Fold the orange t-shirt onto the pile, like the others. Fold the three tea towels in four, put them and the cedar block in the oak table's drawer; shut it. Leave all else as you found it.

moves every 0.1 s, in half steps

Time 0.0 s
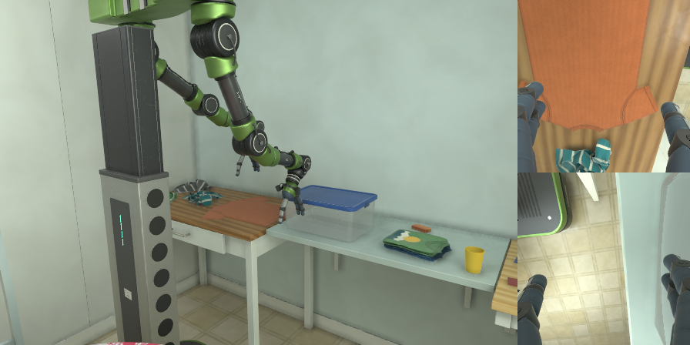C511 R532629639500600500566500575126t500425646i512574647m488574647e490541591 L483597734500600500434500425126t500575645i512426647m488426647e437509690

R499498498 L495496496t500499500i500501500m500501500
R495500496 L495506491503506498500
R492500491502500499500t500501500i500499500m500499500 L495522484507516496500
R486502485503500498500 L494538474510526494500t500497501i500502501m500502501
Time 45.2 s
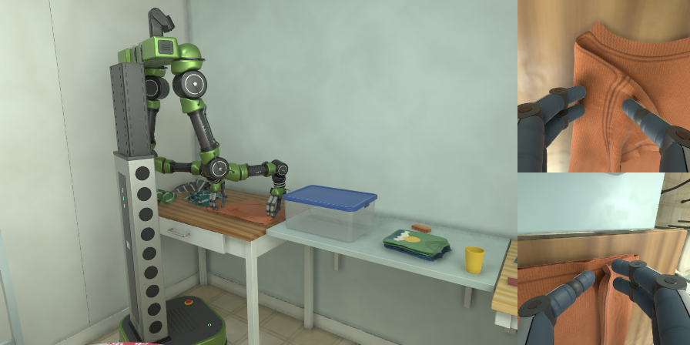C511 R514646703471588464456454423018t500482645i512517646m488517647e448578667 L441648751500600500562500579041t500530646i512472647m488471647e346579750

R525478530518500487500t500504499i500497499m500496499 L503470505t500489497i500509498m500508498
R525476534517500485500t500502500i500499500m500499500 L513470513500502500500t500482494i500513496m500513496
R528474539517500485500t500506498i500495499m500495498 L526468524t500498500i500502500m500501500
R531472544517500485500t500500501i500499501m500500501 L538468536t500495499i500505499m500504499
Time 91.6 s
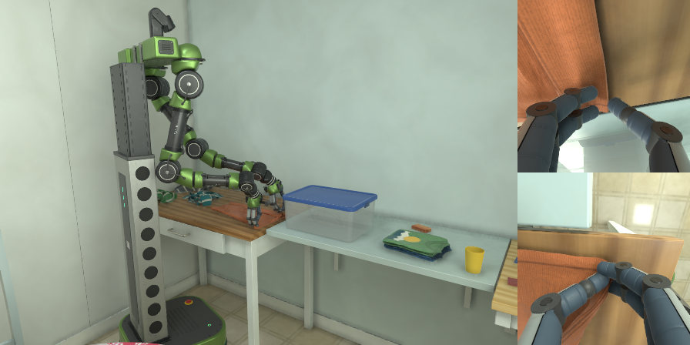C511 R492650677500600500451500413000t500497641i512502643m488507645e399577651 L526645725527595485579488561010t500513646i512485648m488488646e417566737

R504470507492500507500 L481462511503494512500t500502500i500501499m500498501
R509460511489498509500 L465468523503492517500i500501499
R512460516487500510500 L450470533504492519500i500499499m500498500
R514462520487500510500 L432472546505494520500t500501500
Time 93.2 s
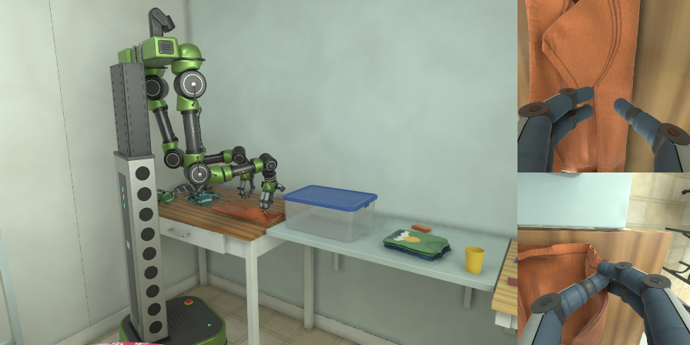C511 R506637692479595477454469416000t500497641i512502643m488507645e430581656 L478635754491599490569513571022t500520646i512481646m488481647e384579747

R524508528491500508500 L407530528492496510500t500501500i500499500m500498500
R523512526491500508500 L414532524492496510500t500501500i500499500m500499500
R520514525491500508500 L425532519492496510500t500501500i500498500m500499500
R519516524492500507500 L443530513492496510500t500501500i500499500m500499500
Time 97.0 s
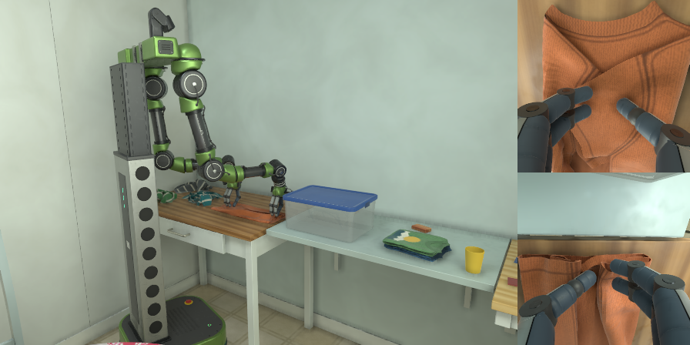C511 R519646706482597481454475415016t500483645i512516646m488516646e443579663 L458648759483597481564526572028t500524646i512479647m488479647e371581747

R503466517i500501500 L498460501t500501500m500501500
R497464514504494495500 L497458499505498497500t500498500
R490464511509486492500t500499500m500501500 L496458500509496492500t500497499
R481466511513480490500 L494462501513494490500t500493498i500504499m500504499
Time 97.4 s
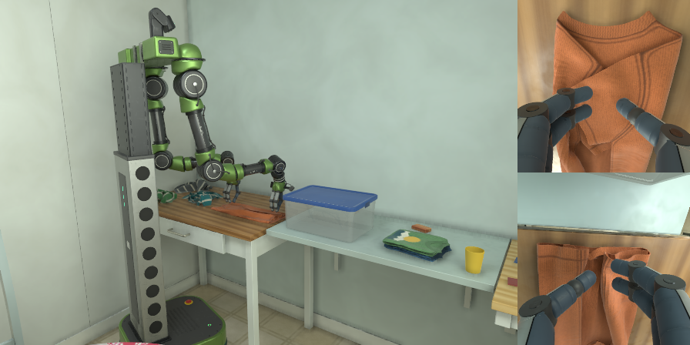C511 R519640709486598483457478412017t500482645i512516647m488516647e443579663 L458641759486598483564522574026t500522646i512479647m488480647e369581747

R478468513515478491500i500501500 L493464504514494489500t500498499i500501500m500501500
R474470518515478491500 L495466508514494489500t500495498i500504499m500504499
R470470520515478491500m500501500 L494468510514494489500t500501500i500499500m500499500
R466470525515478491500 L494468513514494489500t500497499i500502499m500503499
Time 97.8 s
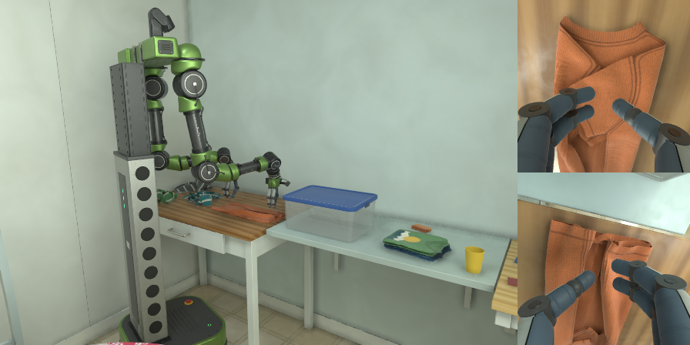C511 R515635712493599490467488406018t500482645i512517647m488517647e437580660 L457636761492599491562512578020t500519644i512482646m488482646e365581746

R461472528515478491500t500499500i500501500 L492468514514494489500t500501501i500500501m500500501
R457472530515478491500 L489470516514494489500t500496499i500504499m500504499
R456474528515480491500 L489472516514494489500t500488496i500510497m500510497
R468480521512486493500 L491480512509496492500t500501501i500499500m500499500
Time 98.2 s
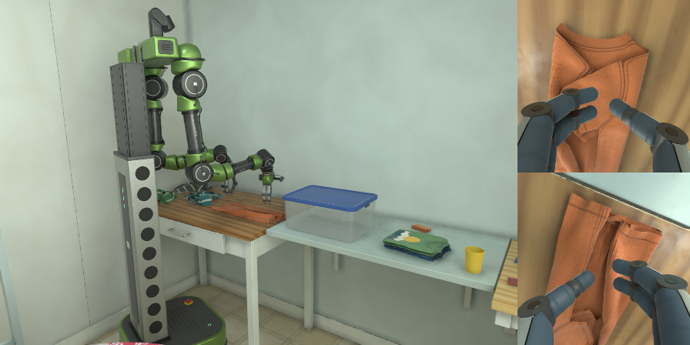C511 R508631717499600498479498402020t500481645i512518647m488518647e431581657 L456631764499600499560502580007t500512643i512487644m488488645e361581746

R481490511
L499496503
hold
Li500499501
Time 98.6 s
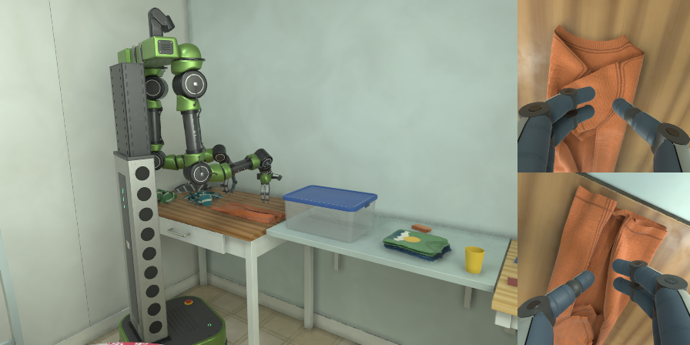C511 R507630718500600500481500402020t500481645i512518647m488518647e430581656 L456630764500600500559500581019t500519645i512482646m488483646e360581746

hold
R487506498t500501500i500498500m500498500 L497506479t500498499i500501500m500501500
R468520498500504500500t500507498i500494498m500494498 L492520444t500492497i500506498m500506498
R452534498500506500500t500502499i500498499m500498499 L491534415t500497499i500503499m500501500
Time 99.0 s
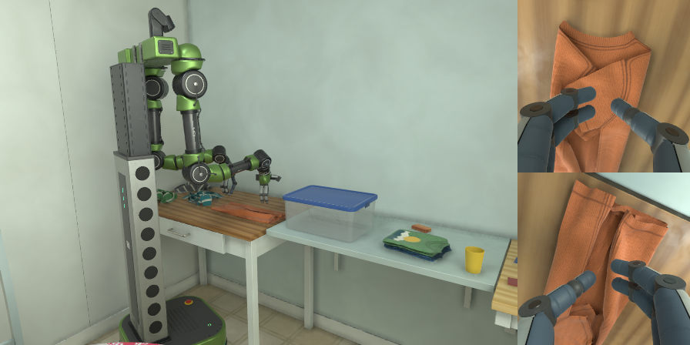C511 R504632718500600500480500402013t500484644i512515646m488515646e428581655 L456632760500600500559500581013t500515644i512484646m488485645e359581746

R445542498500508500500t500511496i500492497m500492497 L490540401t500490496i500508497m500507497
R447542497500508500500t500500501i500500501m500500501 L490542406t500503501i500499501m500498501
R452542498500508500500t500508497i500494498m500494498 L492540416t500495499i500504499m500504499
R462538499500506500500t500496502i500503501m500503501 L495538433t500503503i500499502m500499502
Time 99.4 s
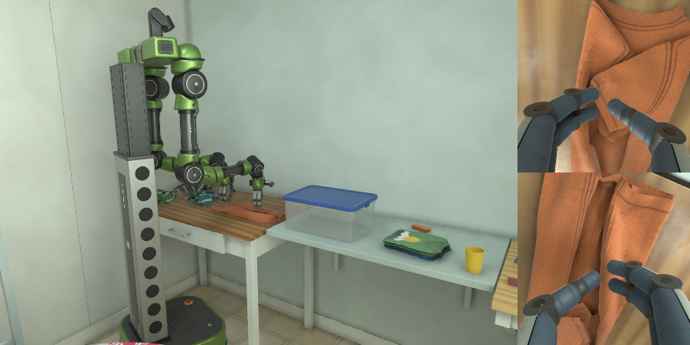C511 R496639718500600500475500403004t500490643i512511645m488511645e422581651 L454639745500600500559500580008t500512643i512487645m488487645e359581748

R472536500500506500500t500505499i500496499m500496499 L496534451t500498500i500502500m500502500
R484534500500506500500t500496503i500502502m500502502 L499532471t500489496i500509497m500509497
R491534501t500505498i500496499m500496499 L499532487t500498500i500502500m500502500
R497534502t500496501i500503501m500503501 L500534496t500492497i500507498m500506498
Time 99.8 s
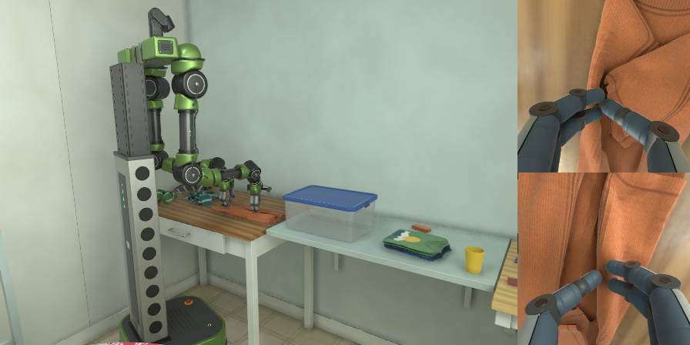C511 R494645718500600500472500404003t500490643i512510645m488510645e420581649 L454645740500600500559500581000t500507642i512492645m488492644e361581748

R499532503t500497501i500502501m500502501 L501532502t500508504i500495503m500495503
R502526503 L502528503i500495502
R502520503 L500522504t500508503m500495502
R502506503t500505499i500496499m500496499 L502508503
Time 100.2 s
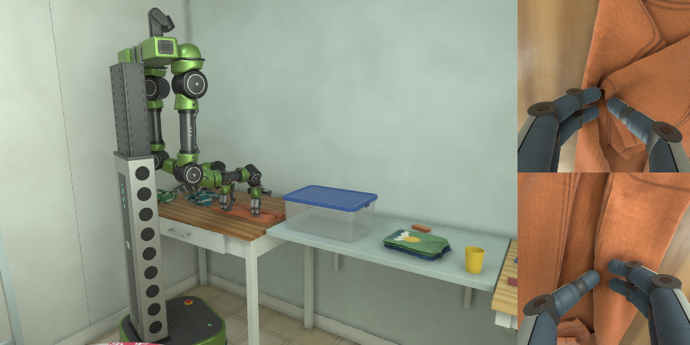C511 R494650719500600500472500404009t500486645i512513646m488513646e421581650 L455649740500600500559500581008t500513645i512488646m488488647e362581748

R501488502t500510496i500492497m500492497 L498492501
R498472501 L500474500
R497462499t500504499i500496499m500496499 L497462499
R488466503500498500500t500499501i500500501m500500501 L496458509t500502500i500498500m500498500
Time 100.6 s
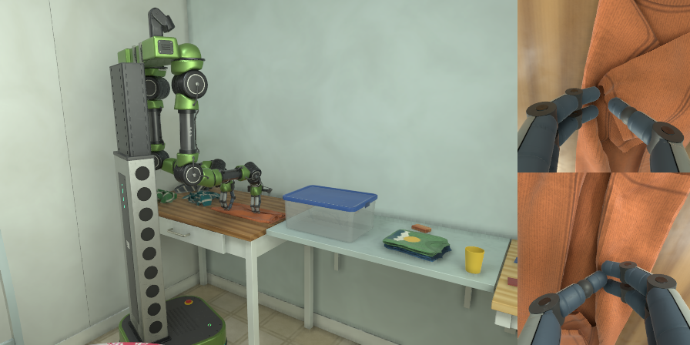C511 R494646719500600500472500404000t500495642i512506644m488506644e421581650 L455645740500600500559500581010t500514645i512487647m488487647e362581748

R470478513500496500500t500491504i500507503m500507503 L491462524500504500500
R445488526500492500500 L487466548500508500500t500503500i500497500m500497500
R419496537500490500500 L484470570500510500500
R409496543500490500500 L483474580502510499500t500503500i500497500m500497500
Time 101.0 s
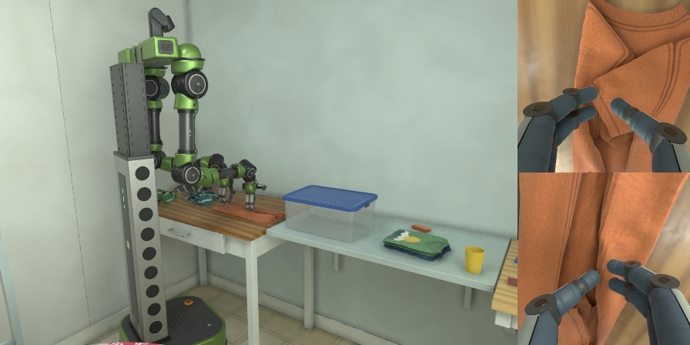C511 R485644723500600500476500403009t500487646i512513647m488512647e419581647 L453640748500600499562501578015t500517645i512484647m488484647e358581748

R416498539500490500500i500501500m500501500 L485480576502510499500m500497500
R438502528500492500500 L494490560497508502500t500503500i500497500m500497500
R466508518 L505500536489506509500
R486518508 L516510519483502515500t500502500i500498500m500498500
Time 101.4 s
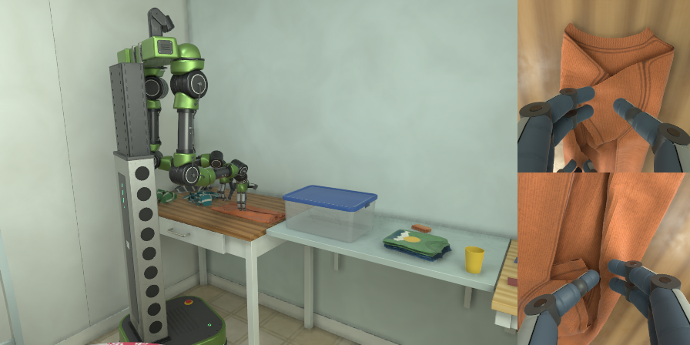C511 R476644728500600499480499402010t500486646i512513647m488513647e418580644 L453639758497600496566505575021t500520645i512481647m488481647e356581747

R500528504 L524518504481500518500
R502530503 L523520500479500520500t500502500i500498500m500498500
R504528502 L520518498477500521500
R501512502 L512512497480500517500
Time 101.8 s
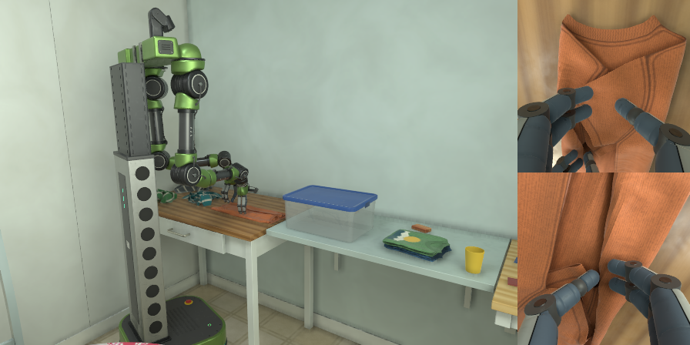C511 R476649729500600499480499402009t500486646i512513647m488513647e419580645 L456642758486598484564521574025t500522646i512480647m488480647e365581746

R500492500
R498474501
R497464499
R505468497498502501500t500498500i500502500m500502500
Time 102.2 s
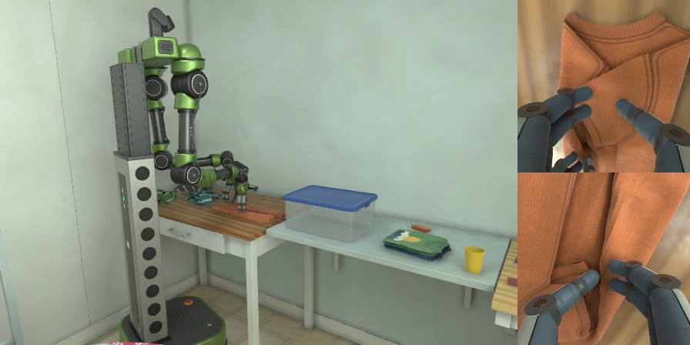C511 R476645729500600500480500402010t500486646i512513647m488513647e419580645 L457642757483597480564526573025t500522646i512479647m488479647e369581747

R519478489492506502500 L499500498
R542490477488508503500t500497500i500503500m500503500 L500502500
R566496465484510505500 L500504500
R588500452482512506500t500497500i500503500m500503500 L498504501
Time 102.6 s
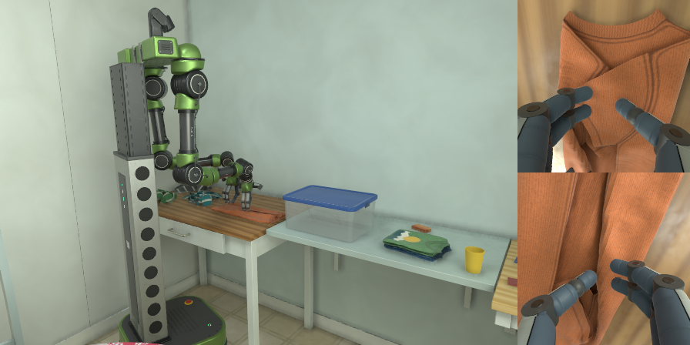C511 R484644725498600493476493403015t500483646i512516647m488515647e421581648 L457643757483597480564526573025t500522646i512479647m488479647e369581747

R603500443482512506500 L497504499
R607500438481512504500t500497500i500503500m500504500 L497506499
R606500439481512504500m500503500 L499506498
R590500448481512504500t500497500i500503500m500504500 L499508498
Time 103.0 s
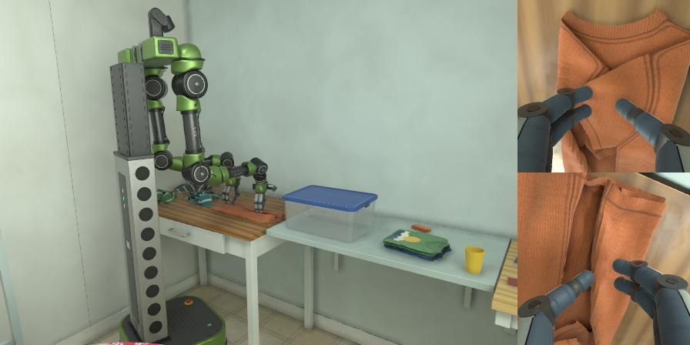C511 R501644715493598484470482406021t500480646i512519647m488519647e428581656 L457644757483597480564526573025t500522646i512479647m488479647e369581747

R571502460481512504500 L499506498
R545502473483510503500t500498500i500502500 L497508499
R524504486 L497508499
R509506495 L497510499
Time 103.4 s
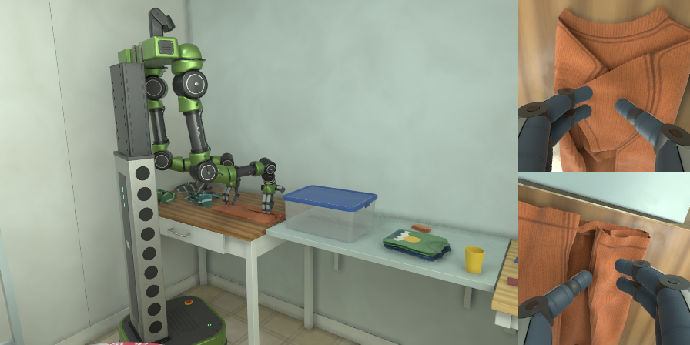C511 R509645710490597476465474410026t500478646i512521647m488521647e436581660 L457645757483597480564526573025t500522646i512479647m488479647e369581747

R501512497 L497512499
R498514501 L497512499
R498518501 L500514500
R498522501 L500516500
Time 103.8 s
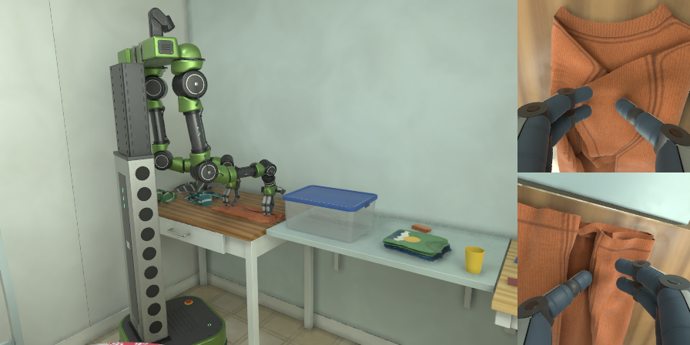C511 R509647710491597476465474410026t500478646i512521647m488521647e436580661 L457648757483597480564526573025t500522646i512479647m488479647e369581747

R497524499 L500516500
R497520499 L497514499
hold
hold
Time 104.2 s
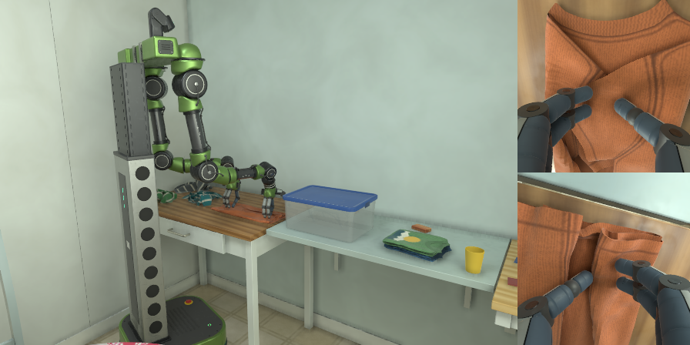C511 R509650711491597476465474410025t500479645i512521647m488521647e437580661 L457649758483597481564526573024t500521645i512479647m488479647e370581747

Lt500502501
hold
R498504497t500498500
R498504497498500501500 Lt500503501
R496504498493500504500t500497501 L497504499498500504500
R496502498485500506500 L500502500496500505500t500504501
R494500494479500508500 L504502502492500507500
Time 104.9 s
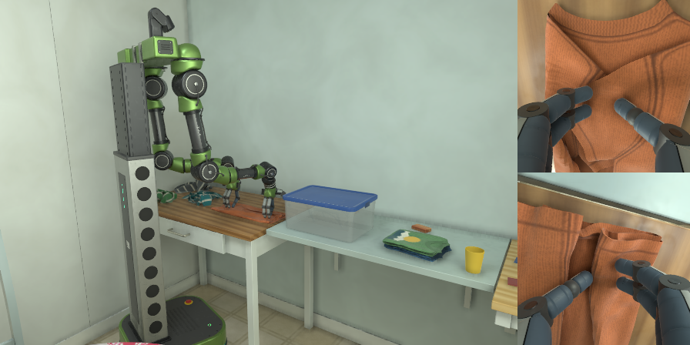C511 R509650711490596474466472410025t500479645i512521647m488521647e438580662 L457649758483596480563527573024t500521645i512479647m488479647e370581747

R492502491477498509500t500497501 L506502506492500507500
R487502487476498510500 L511502510492500507500t500504501
R485502483477496509500t500497501 L513502511492500507500t500505502
R480502479481496507500 L516502511t500506502
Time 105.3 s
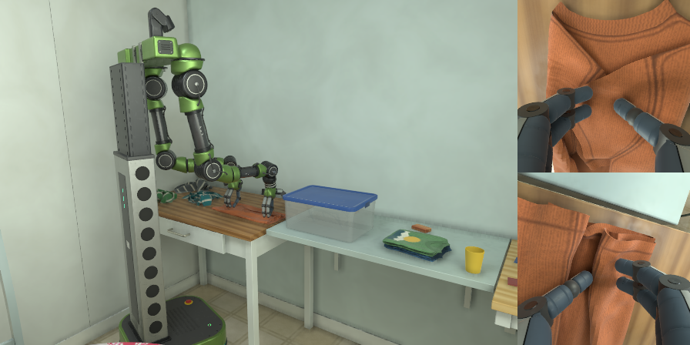C511 R508649709486591462468460414025t500479645i512521647m488521647e441579665 L459649759479595476562532571023t500520645i512479647m488479647e374581748

R478502476485496506500 L521502511496500505500
R474502471490494503500 L523502512t500507502
R470502469495494503500t500496502 L526502512t500508502
R467504468498494501500 L528502511
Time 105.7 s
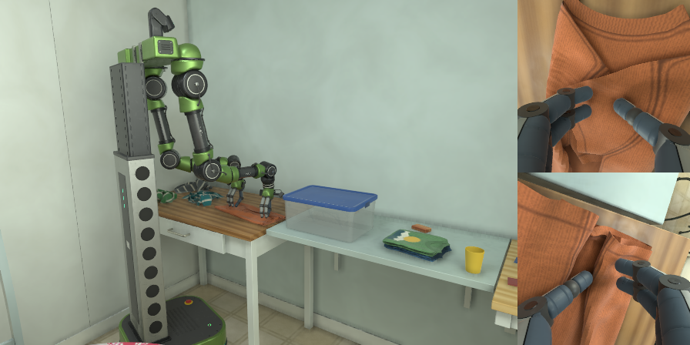C511 R505649705485589456472454416026t500478645i512521647m488521647e439580664 L462649761477594474562534571023t500520645i512479647m488479647e379580749

R464504468498494501500 L531502512t500509502
R460504468498492501500 L532502511
R457504467498492501500 L537504511
R454504469498492501500 L538504510t500508502
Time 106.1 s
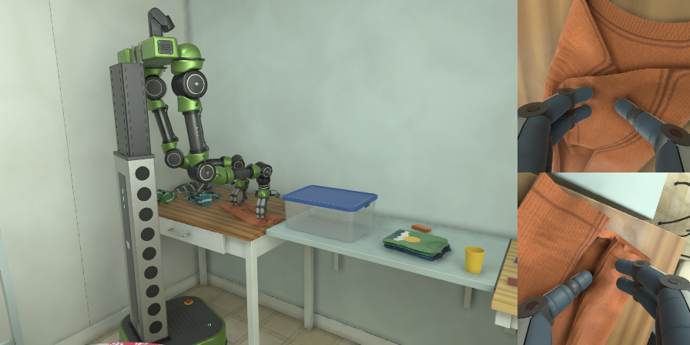C511 R500649701487589456474454415026t500478646i512521647m488521647e433581659 L467649762477594474562534571025t500521645i512479647m488479647e385579750

R452504470498492501500t500496501 L541504506t500508502
R449506472498490501500 L543504505t500509502
R448506475498490501500 L543504502
R447504478498490501500 L544504499
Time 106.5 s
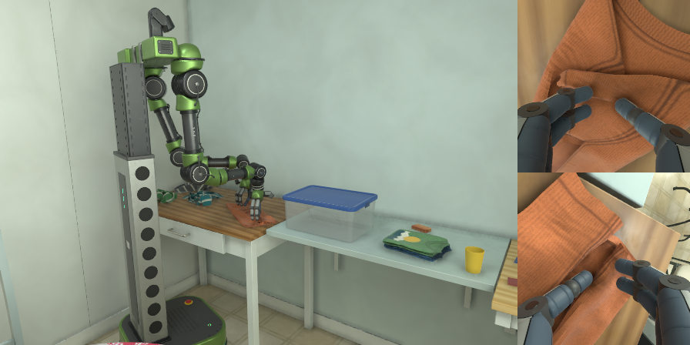C511 R492649697490589455479454414025t500479646i512521647m488521647e426581654 L475649764477594474562534571025t500522645i512479647m488479647e392577751

R445504479498492501500t500495501 L545504497
R443504483499492503500 L545504494
R443504487499490503500 L544504492
R444504492499490503500 L545504489
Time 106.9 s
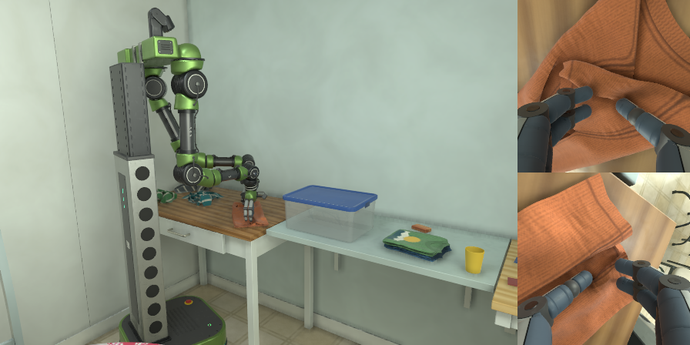C511 R485649694492589454483454413026t500478645i512521647m488521647e420581649 L481649763477594475562534571026t500523645i512479647m488479647e400575752

R443504494498490501500 L544504488
R445504498498492501500 L542504484t500507502
R446504500498492501500 L541504483
R448504503498492501500 L539504479
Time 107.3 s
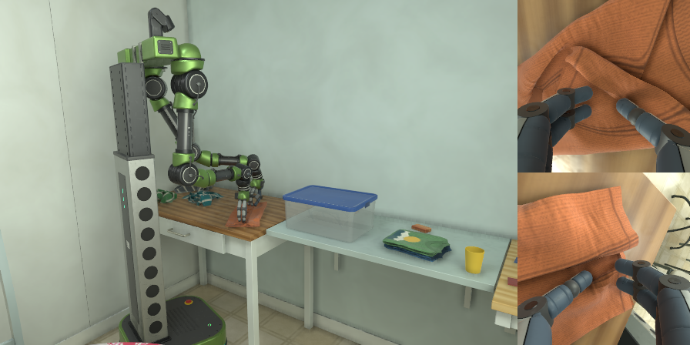C511 R477649694494588454487453412026t500478645i512521647m488521647e416580644 L489649761477594475562534571027t500523646i512479647m488479647e408571752

R449504505499492503500 L536504478
R451504508499492503500t500495502 L535506477
R454504509501492502500t500494502 L532506476t500506502
R458504511500492500500 L528506476
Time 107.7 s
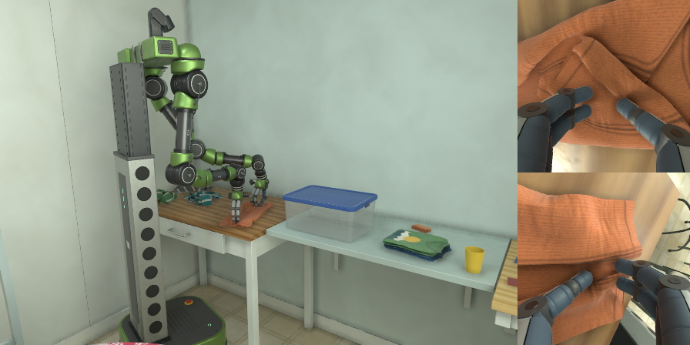C511 R468649696496588453492453412025t500479645i512521647m488521647e415579640 L496649758477594475562534571027t500523646i512479647m488479647e415568751

R461504512500494500500 L526506477
R465504512498494501500 L523504477t500506502
R468504512499494503500 L520504479
R472504512 L516506481
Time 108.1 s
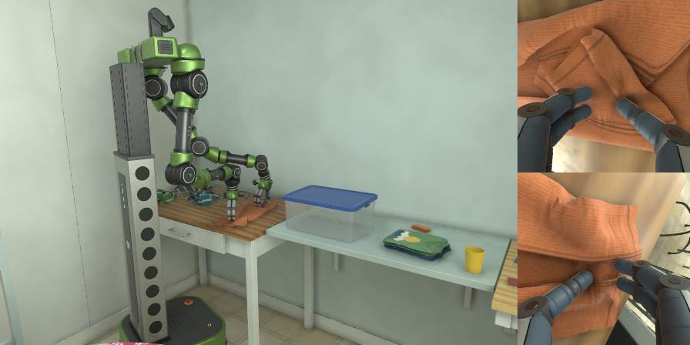C511 R463649698498588453495453412025t500479645i512521647m488521647e416579637 L500649754477594475562534571027t500523646i512479647m488479647e420564750

R475504513499496503500 L515506482t500505501
R478504511500496500500t500493502 L510506482
R482504509 L509506483
R487504505
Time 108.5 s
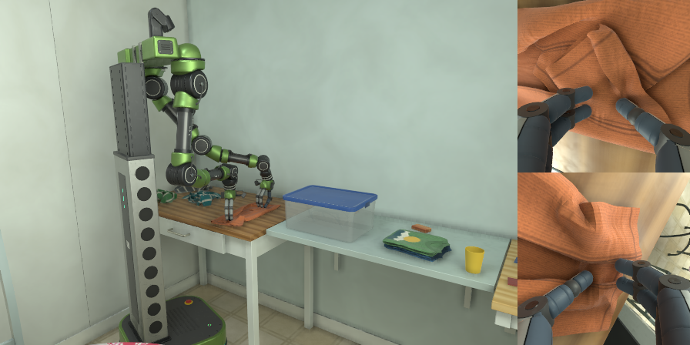C511 R460649700499589454497454412025t500479645i512521647m488521647e417579637 L503649752477594475562534571026t500523646i512479647m488479647e423562749

R490504503 L502504492
Rt500492502
Lt500505501
hold
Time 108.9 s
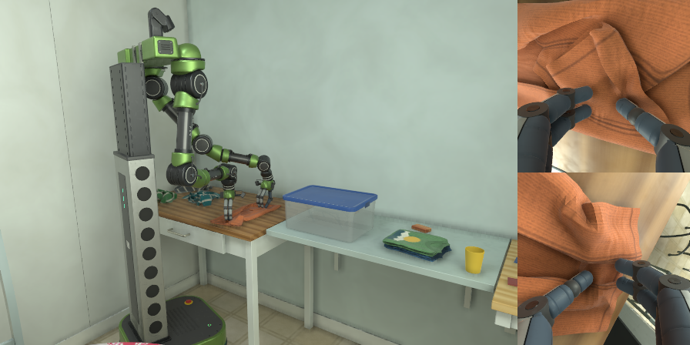C511 R459649701499589454497454411025t500479645i512521647m488521647e417579636 L503649751477594475562534571026t500523646i512479647m488479647e424561749

hold
R496490498t500491501 L496488498
R496478498 L496474498
R496468498t500492501 L497462499
R497464499t500498500i500499500 L496456500t500500499i500501500
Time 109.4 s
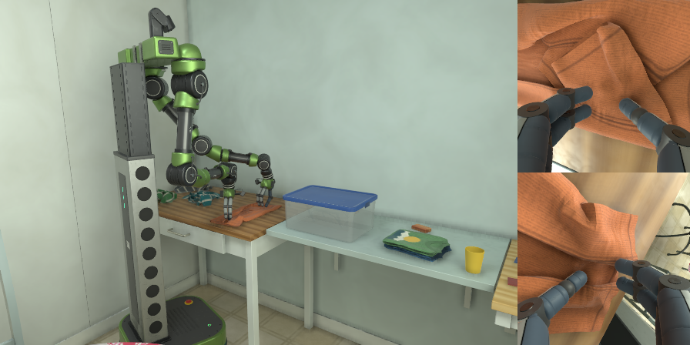C511 R459647700499589454498454411033t500471646i512521647m488521647e417579636 L503646751477594475562534571030t500527647i512479647m488479647e422563749

R500466496507498500500t500512497i500493498m500493498 L485458498504504495500t500493498i500504499m500504499
R503470493514500501500t500506499i500499500m500498500 L470460492508506490500t500494499i500501500m500501500
R508474486519500500500t500506499 L444464484512508488500t500494498i500504499m500504499
R512476481521500499500t500504499i500496499m500497499 L421464477512510488500t500488496i500509497m500509497
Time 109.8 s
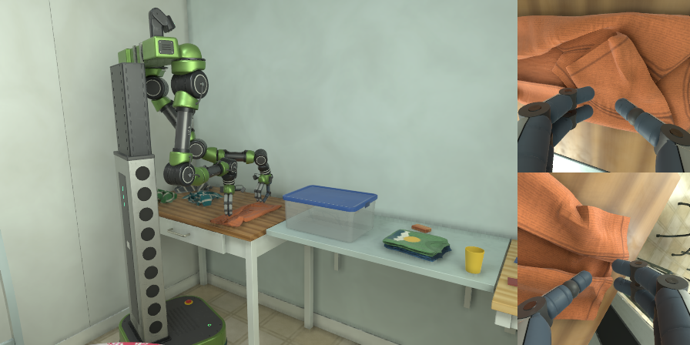C511 R460642700499591459498459409023t500478645i512518646m488518646e414578633 L500639750481596478565529570023t500521645i512481646m488481646e413568748

R519476477522500498500t500502500i500501500m500501500 L398466470512510488500t500498500i500502500m500502500
R521478473522500498500t500504499i500496499m500496499 L384468467512510488500t500494499i500505499m500505499
R525480471525500499500t500500501i500502501m500501501 L378472459513510487500t500503502i500498501m500498501
R526482470523500500500t500504499i500496499m500497499 L377476455513510487500t500504501i500497501m500497501
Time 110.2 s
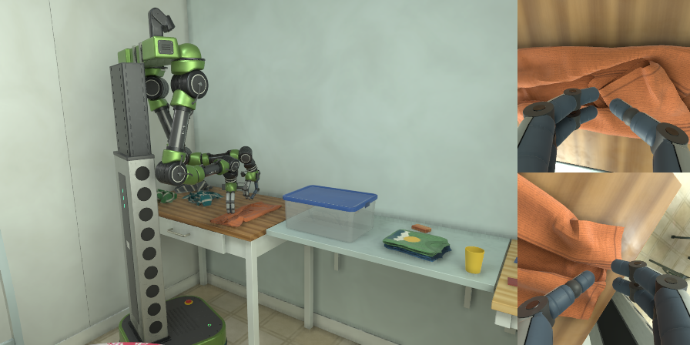C511 R463638696499596471498471404018t500481644i512517646m488516646e406576631 L483634745486598486570519568011t500515644i512487645m488486645e392578745

R526484470523500500500t500500501i500501501m500501501 L388482448513510487500t500503502
R525486471522500498500t500504499i500496499m500496499 L397488445512510488500m500498501
R520490474522500498500t500498501i500501501m500502501 L414494442508510490500
R517494478522500498500t500499501m500501501 L427498441506512494500
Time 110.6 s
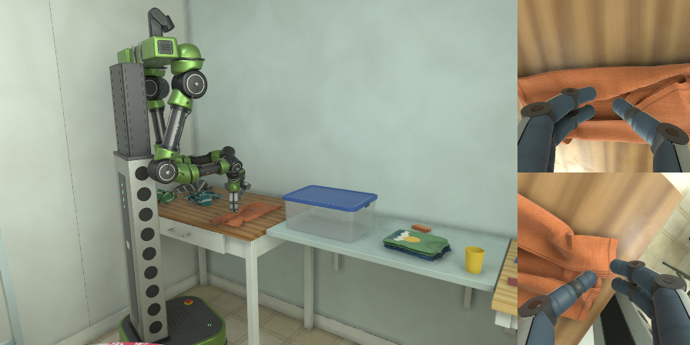C511 R467636691499599484498484401015t500483645i512515646m488515646e397574633 L466632737493600494575509565018t500518646i512483646m488483646e372581745

R513496483518500499500m500502501 L436500440504512495500
R511498487513500499500 L441502440502512496500
R507498489i500501500 L441502440502512496500
R507500489506500499500 L443502441501512497500
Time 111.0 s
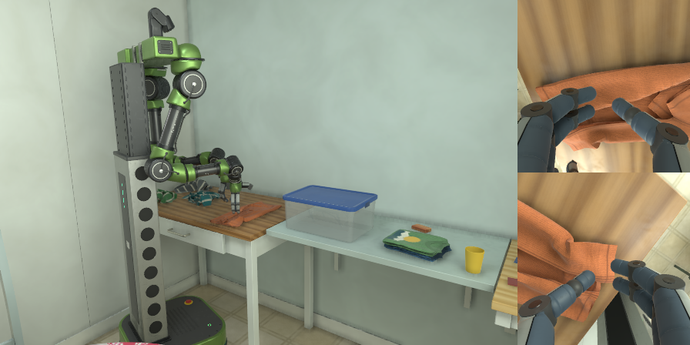C511 R470635689500600493498493400018t500482646i512516647m488517647e392573637 L456632727496600497580505560018t500518646i512483646m488483646e363581748

R504500488506500499500 L443506441502512496500
R506500490506500499500 L443506441502512496500
R502500492504500500500 L443510441502512496500
R501500495503500501500 L443510441502512496500
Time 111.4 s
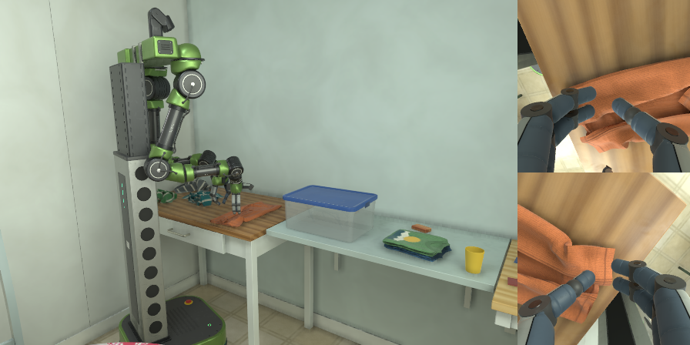C511 R470635688500600496498496400018t500482646i512517647m488517647e390572640 L448632718498600499583503555018t500518646i512483646m488483646e358581751

L446514441501512497500
L450516444501512497500
L463512462
L480506479
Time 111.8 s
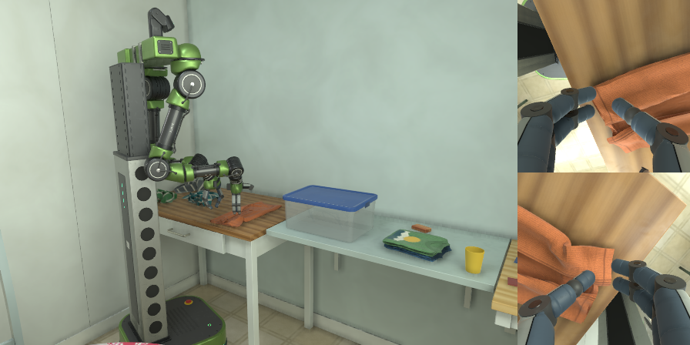C511 R471635687500600497498497400018t500482646i512517647m488517647e390572640 L438635708500600500587500549018t500518646i512483646m488483646e357580754

L493502492500502500500
hold
hold
hold
hold
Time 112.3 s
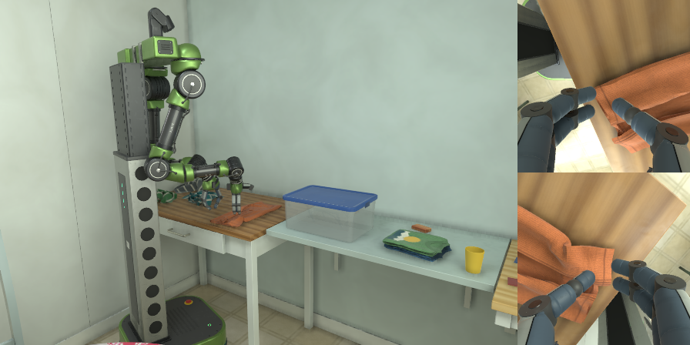C511 R471635687500600497498497400018t500482646i512517647m488517647e390572640 L438635707500600500588500548018t500518646i512483646m488483646e357580755

R505500501499490503500 L495504491501496497500t500501500m500499500
R510502506497480507500i500501500 L491508482503494493500i500498500
R514506508494472510500 L490512476505492492500
R513508506493470511500t500499500m500501500 L493514476507490491500t500502500m500498500
